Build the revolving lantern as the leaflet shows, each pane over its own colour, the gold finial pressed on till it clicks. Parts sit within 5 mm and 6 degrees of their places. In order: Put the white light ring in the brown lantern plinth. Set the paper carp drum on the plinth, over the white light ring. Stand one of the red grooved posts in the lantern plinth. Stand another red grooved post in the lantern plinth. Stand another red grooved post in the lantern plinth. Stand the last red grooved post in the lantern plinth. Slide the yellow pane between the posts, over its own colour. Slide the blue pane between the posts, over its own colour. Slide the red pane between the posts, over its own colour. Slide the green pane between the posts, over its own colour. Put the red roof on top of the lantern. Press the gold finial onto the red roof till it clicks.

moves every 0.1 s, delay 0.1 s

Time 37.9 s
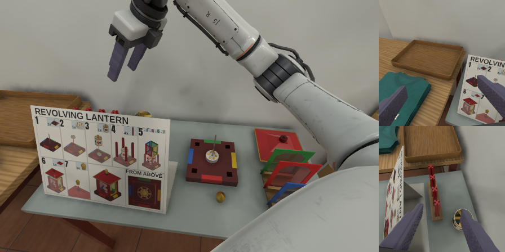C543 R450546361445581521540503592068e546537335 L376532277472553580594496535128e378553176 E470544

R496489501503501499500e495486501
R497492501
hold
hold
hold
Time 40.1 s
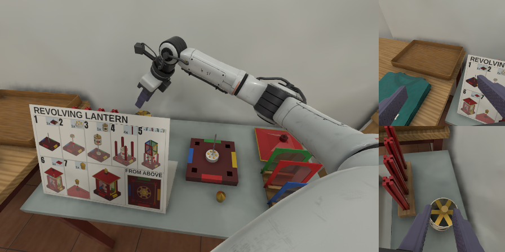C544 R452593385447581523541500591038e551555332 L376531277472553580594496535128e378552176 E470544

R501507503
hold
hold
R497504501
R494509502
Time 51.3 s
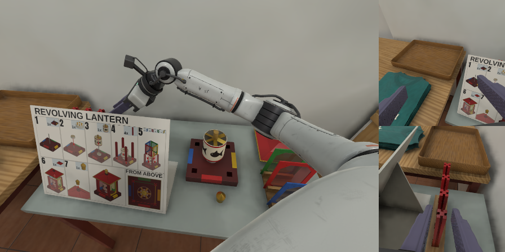C544 R430588364421561508510500599035e550564328 L376532277472553580594496535128e378553176 E470544

R496510501
R498505501
R499501500
hold
R500500500500500501473
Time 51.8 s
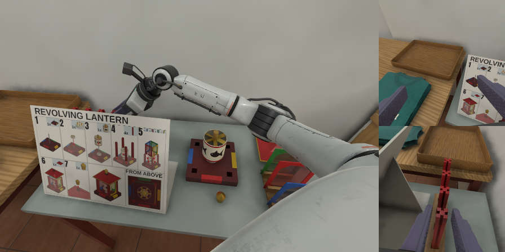C543 R429592364421561508510500599035e549565328 L376532277472553580594496535128e378553176 E470544

hold
hold
hold
hold
hold
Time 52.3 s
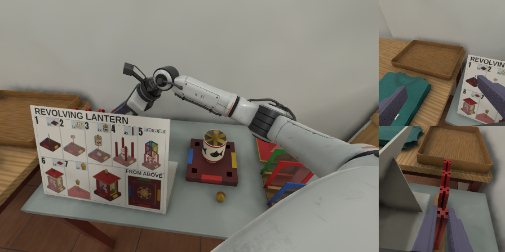C543 R429592364421560508510500599017e549565328 L376532277472553580594496535128e378553176 E470544

R500497500
R500491500
R500482500
R500475500
R500474500
R500480500
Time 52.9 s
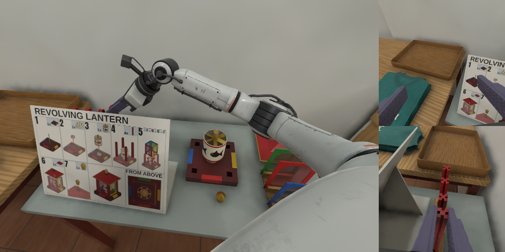C543 R429583364421560508510500599017e549561330 L376532277472553580594496535128e378553176 E470544

R500487500
hold
hold
hold
R507500500
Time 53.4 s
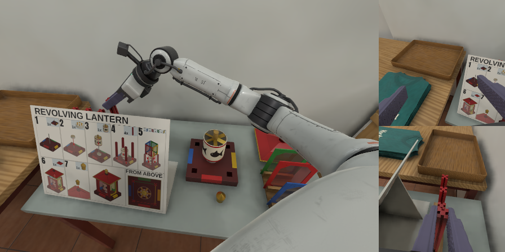C543 R429579364421560508510500599017e548559330 L376532277472553580594496535128e378553176 E470544

R517499502
R531497504
R542496505
R549496505
R550496506
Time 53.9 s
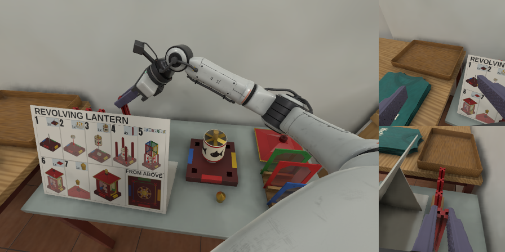C544 R444577366421560509511500599017e564560329 L376532277472553580594496535128e378553176 E470544

R551496506500499499500
R551496505
R551496506
R551496506500500500500
R551496506
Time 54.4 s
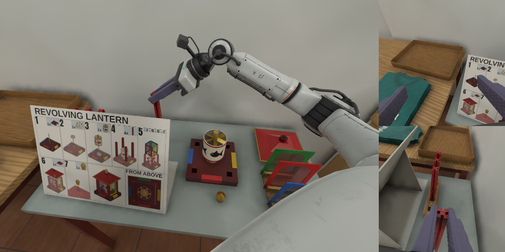C543 R472575370421560508510500599017e587556323 L376532277472553580594496535128e378553176 E470544

R551496505
R551496503
R551496500
R550496495
R550497491
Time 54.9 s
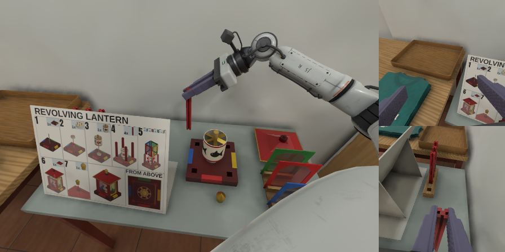C544 R500573371421560509510500599017e607547312 L376532277472553580594496535128e378553176 E470544

R549497485
R547496480
R545495478e521431463
R544498478e513446464
R534512483500500500500e508472474
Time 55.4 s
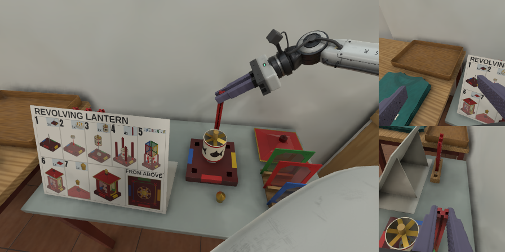C543 R526571362421561509511500599017e621517293 L376532277472553580594496535128e378553176 E470544

R521528489
R509528496
R503520499
R500511500
hold
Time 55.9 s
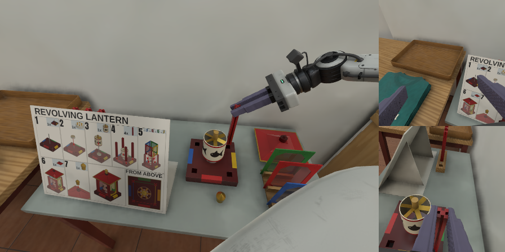C544 R534582358421560508510500599017e622516291 L376532277472553580594496535128e378553176 E470544

R500501500500501499500
hold
R500500500500500500500
hold
hold
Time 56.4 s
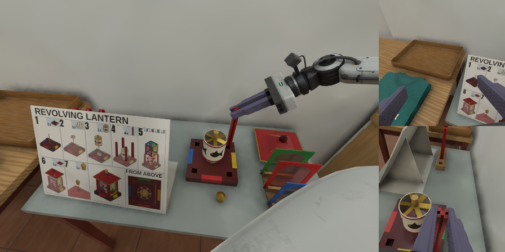C543 R534583358421561509511500599017e622516291 L376532277472553580594496535128e378553176 E470544

R500503499
R499506498499500501500
R499508499
R500508500
R500511499
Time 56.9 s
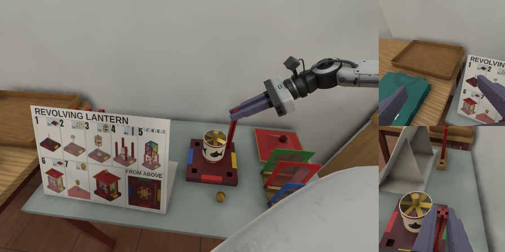C544 R533585358421560508511501599017e622517291 L376532277472553580594496535128e378553176 E470544

R500513499
R500513500
R500511500
R500506500
hold
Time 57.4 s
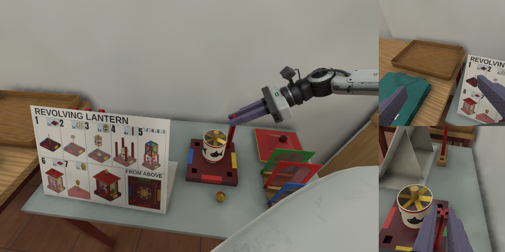C544 R533591357421560508511500599017e622520293 L376532277472553580594496535128e378553176 E470544

hold
R500500499500500500519
hold
hold
R500500500
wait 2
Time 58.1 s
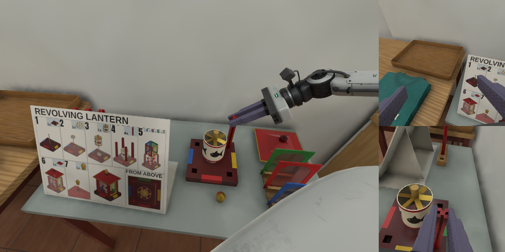C544 R534591357421560509511500599017e622519293 L376532277472553580594496535128e378553176 E470544

hold
hold
R502496500
R505488500
R507476499
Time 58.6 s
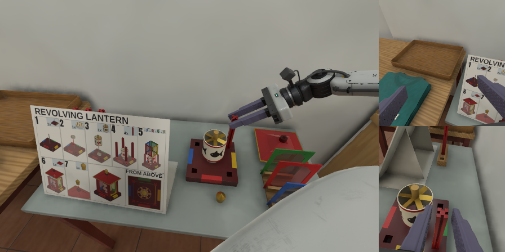C544 R534590357421560508511501599036e622518292 L376532277472553580594496535128e378553176 E470544

R507463499
R492467500
R466484502
R448499504
R443502504
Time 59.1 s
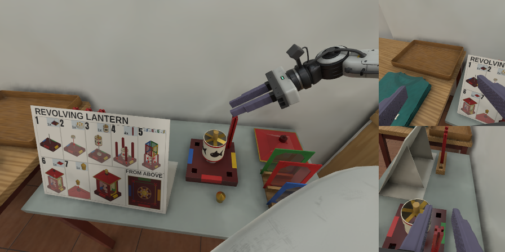C543 R526577358421561508511500599036e621519294 L376532277472553580594496535128e378553176 E470544

R444501503500499501500
R445501504
R445501506
R444500507501502500500
R444501505501501500500e458535530
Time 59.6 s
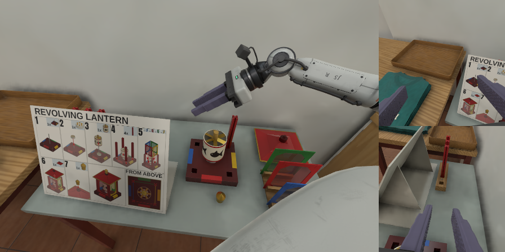C544 R496578360420560507510501600036e607551311 L376532277472553580594496535128e378553176 E470544

R444501504
R444502504
R445502504
R445502504
R445502504
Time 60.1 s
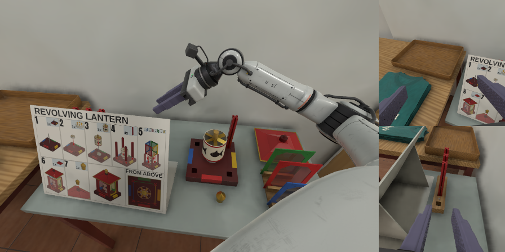C544 R465578362420560508510500600036e580561325 L376532277472553580594496535128e378553176 E470544

R445502504
R445502504
R446503504
R447503505
R455502504501501501500
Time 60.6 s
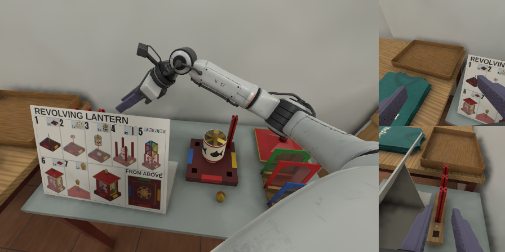C543 R435579364421560508510500600036e551561330 L376532277472553580593496535128e378553176 E470544

R469502503
R484502503
R494501502
hold
hold
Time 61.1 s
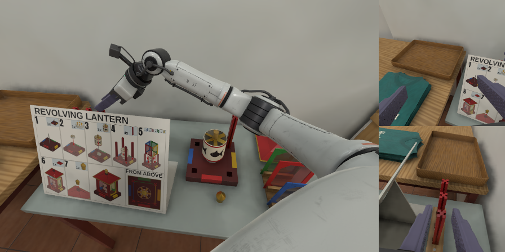C543 R423579365420559509511500599036e543560329 L376532277472553580594496535128e378553176 E470544

R500501500
hold
hold
R500501500
hold
hold
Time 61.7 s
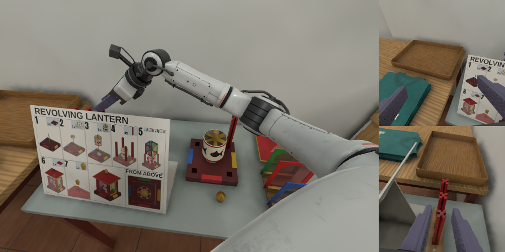C543 R423580365420559509511500599036e543560329 L376532277472553580594496535128e378553176 E470544

hold
R495507501500499500500
R490515502
R488520502499499500500
R488521502
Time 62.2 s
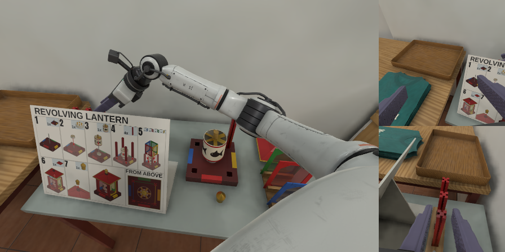C544 R419585365420559507509500600036e539562328 L376532277472553580594496535128e378553176 E470544

R490519502
R492515501
R496508500
hold
hold
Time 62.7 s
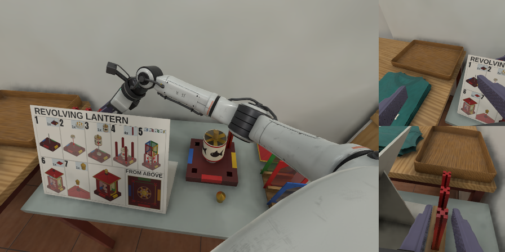C543 R416591366420559507509500600036e536564326 L376532277472553580594496535128e378553176 E470544

R500499501500500500472
hold
hold
hold
hold
hold
